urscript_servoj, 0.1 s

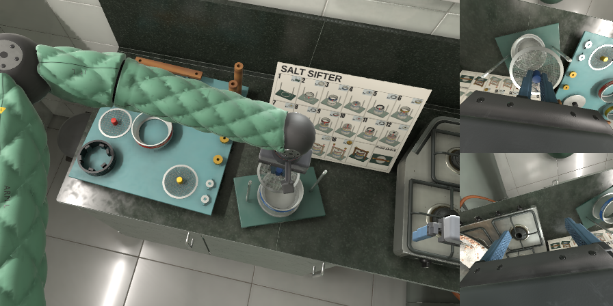R joints 102 82 -102 131 -89 89 -131, 548 -425 304, 0 0 -100, 0 100 0, 110. L joints 102 24 -110 113 95 -72 84, 650 -49 243, 0 0 -100, 4 100 0, 16. Torso joints 800. Camera 333 3 1088, 37 9 -93, 24 -97 0
servoj([1.7817, 1.4263, -1.7772, 2.2864, -1.5532, 1.5521, -2.2841]) # right
rq_move(0) # right
servoj([1.7829, 0.4161, -1.9132, 1.9636, 1.6520, -1.2580, 1.4600]) # left
rq_move(217) # left
set_torso([0.800])

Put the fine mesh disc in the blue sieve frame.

servoj([1.7819, 1.4251, -1.7770, 2.2881, -1.5533, 1.5523, -2.2814]) # right
servoj([1.7233, 0.3705, -1.9362, 1.9289, 1.5831, -1.2212, 1.5252]) # left
rq_move(255) # left
